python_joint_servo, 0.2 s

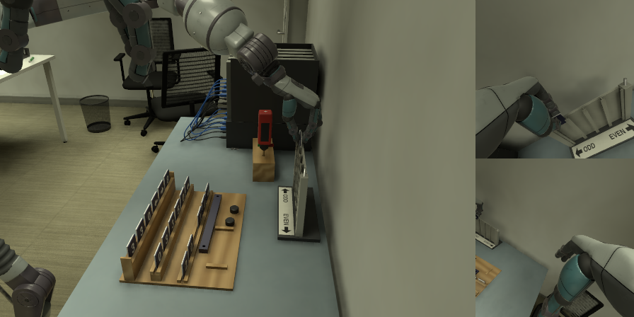R joints 16 124 23 119 102 -57 45, 605 -339 1340, 0 0 -100, 100 0 0, 119, tips 21 -14 152, 30 130 154, 6 130 155. L joints 125 41 -121 85 65 -42 63, 904 247 995, 5 -1 -100, -100 -2 -5, 1, tips 21 -47 153, 29 -67 155, 6 -69 153. Torso joints 490. Base. Camera 808 -720 1433, -7 88 -47, 100 8 0
right.servo_j([0.278, 2.168, 0.401, 2.078, 1.776, -1.002, 0.781])
right.gripper.move(0.119)
right.move_thumb(0.021, -0.014, 0.152)
right.move_index(0.030, 0.130, 0.154)
right.move_middle(0.006, 0.130, 0.155)
left.servo_j([2.177, 0.714, -2.117, 1.484, 1.135, -0.735, 1.097])
left.gripper.move(0.001)
left.move_thumb(0.021, -0.047, 0.153)
left.move_index(0.029, -0.067, 0.155)
left.move_middle(0.006, -0.069, 0.153)
torso.move(0.490)
base.move(0.000, 0.000, 0.000)

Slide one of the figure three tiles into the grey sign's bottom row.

left.servo_j([2.176, 0.714, -2.117, 1.484, 1.135, -0.735, 1.097])
left.gripper.move(0.002)
left.move_thumb(0.020, -0.047, 0.153)
left.move_index(0.029, -0.068, 0.155)
left.move_middle(0.006, -0.070, 0.153)
